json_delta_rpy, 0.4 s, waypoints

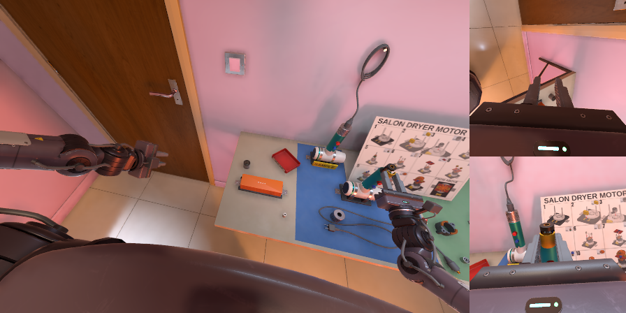R 537 -451 218, 100 -1 0, -1 -100 0, 25. L 434 354 227, 61 -11 -79, 78 -14 62, 25. Base. Camera 126 15 755, 57 12 -81, 21 -98 0

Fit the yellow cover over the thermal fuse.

{"right": {"position": {"x": 12.6, "y": -1.4, "z": -2.0}, "rotation": {"roll": -0.1, "pitch": 0.1, "yaw": -0.6}, "grip": 0.18}, "left": {"position": {"x": -0.2, "y": 0.7, "z": 0.3}, "rotation": {"roll": -0.1, "pitch": -0.4, "yaw": -0.2}}, "base": {"forward": 0.2, "left": -0.4, "turn_left": 0.0}}
